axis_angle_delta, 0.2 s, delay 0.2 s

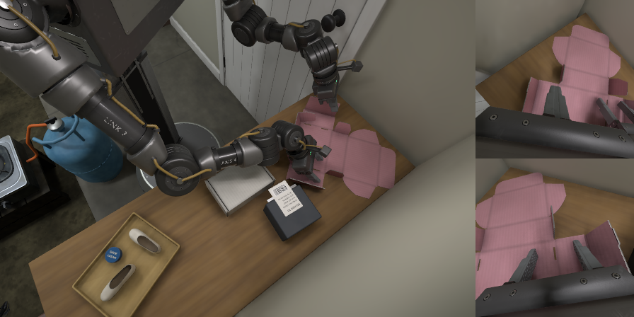R 656 -39 17, 65 10 -76, 16 -99 0, 70. L 632 157 93, 52 -1 -85, 10 -99 8, 0. Base. Camera 529 -434 767, -15 39 -91, 91 41 2

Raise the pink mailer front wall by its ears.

right position: -0.1 -0.1 -1.1; rotation: 0.11 -0.99 0.11 0.6
left position: -7.7 -2.8 -0.9; rotation: 0.53 -0.85 0.04 10.0
